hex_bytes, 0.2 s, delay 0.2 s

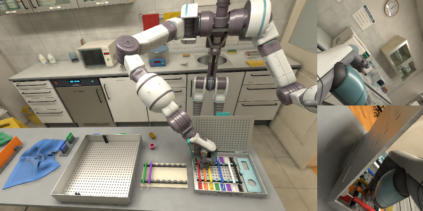R 160 667 406, -4 93 -38, 98 -3 -18, 0, tips 20 50 153, 25 65 155, 9 54 86. L 430 294 295, -100 -1 -1, -1 12 99, 119, tips 21 14 152, 30 -130 154, 6 -130 154. Base. Camera 703, -5 60 80, 100 8 0

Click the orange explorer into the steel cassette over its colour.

7E77317148478377F5FCF7FD79D8067EB88C80A8007FE829800800800800800800000800800800800800800800800800800800800
